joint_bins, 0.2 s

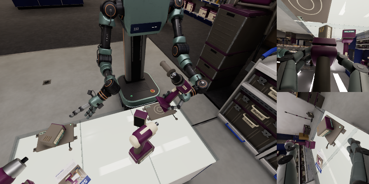R joints 9 15 89 -44 -81 -125, 521 -532 128, 22 -85 -48, -45 34 -82, 126, tips 0 -74 146, 12 74 147, -12 73 147. L joints 40 -5 41 -112 84 -6, 602 -40 139, -1 -95 -31, 100 0 -3, 58, tips 0 40 145, 12 -35 147, -12 -35 147. Torso joints 459. Camera 1021 -396 746, -66 26 -71, 34 94 3

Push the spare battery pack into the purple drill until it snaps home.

139 120 130 135 113 141 245 128 129 127 128 126 127 128 126 128 128 128 128 128 128 128 88 128 128 128 128 128 128 128 128 128 128
